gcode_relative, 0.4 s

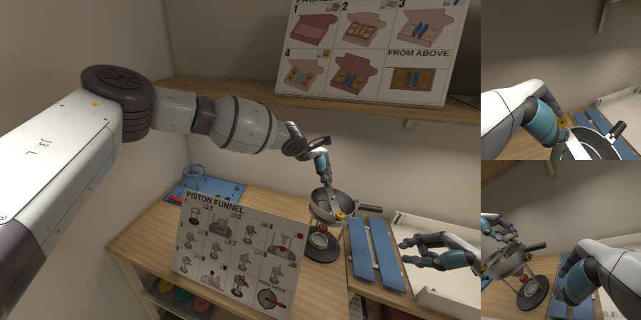R 517 -446 175, 27 71 -65, 93 -36 0, 10, tips 21 37 153, 23 80 154, 8 54 93. L 733 -256 269, -21 -48 -85, -92 39 1, 14, tips 21 -34 154, 23 -82 155, 8 -54 93. Base. Camera 138 9 696, 85 9 -52, 10 -99 0

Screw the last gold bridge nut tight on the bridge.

T1 G91 G1 X0.0 Y0.0 Z0.0 A0.0 B0.0 C0.0 S10.1
T2 G91 G1 X-3.1 Y0.7 Z-1.0 A0.3 B0.1 C19.1 S14.3
